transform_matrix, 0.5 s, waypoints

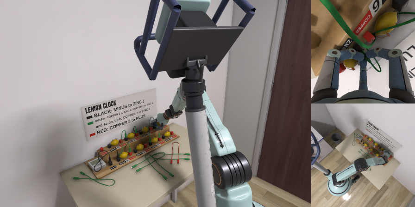R 660 -213 87, 75 15 -64, 61 21 76, 9, tips 0 -7 125, 12 9 132, -13 8 132. Base. Camera -300 563 697, 72 -60 -34, -65 -76 -4
matrix: -0.247 0.614 0.749 0.660 0.967 0.206 0.150 -0.213 -0.062 0.762 -0.645 0.087; gripper: 0.009; thumb: 0.000 -0.007 0.125; index: 0.012 0.009 0.132; middle: -0.013 0.008 0.132
base: 0.000 0.000 0.000

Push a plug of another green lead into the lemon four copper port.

matrix: -0.247 0.614 0.749 0.656 0.967 0.206 0.150 -0.214 -0.063 0.762 -0.645 0.093; gripper: 0.028; thumb: 0.000 -0.021 0.132; index: 0.019 0.012 0.133; middle: -0.019 0.011 0.132
